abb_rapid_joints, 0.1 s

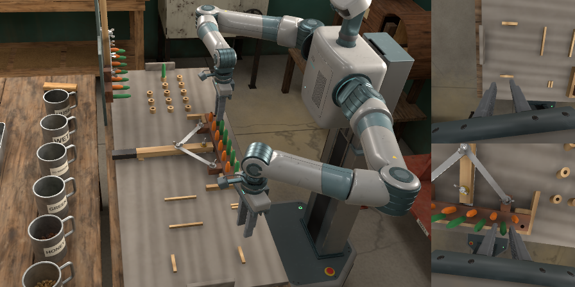R joints 85 36 -88 130 -93 92 -85, 445 -123 97, 0 0 -100, 0 -100 0, 30. L joints 115 75 -111 105 -83 92 -141, 517 514 180, 0 -1 -100, 19 -98 1, 34. Torso joints 741. Base. Camera 861 1321 1204, -21 -74 -64, -97 21 8
T_ROB_R: MoveAbsJ [85.3,35.5,-88.0,130.5,-93.5,92.1,-85.1], vmax, fine, tool0;
T_ROB_R: g_MoveTo 30.3;
T_ROB_L: MoveAbsJ [115.4,75.1,-111.0,104.6,-82.8,91.6,-140.7], vmax, fine, tool0;
T_ROB_L: g_MoveTo 34.1;
Set_torso [741.2];
Set_base [0.0,0.0,0.0];

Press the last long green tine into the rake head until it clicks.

T_ROB_R: MoveAbsJ [91.1,36.1,-85.6,130.4,-86.2,93.4,-85.4], vmax, fine, tool0;
T_ROB_L: MoveAbsJ [115.7,75.1,-111.1,104.6,-82.6,91.8,-140.7], vmax, fine, tool0;
Set_torso [739.6];
Set_base [0.1,0.1,0.0];
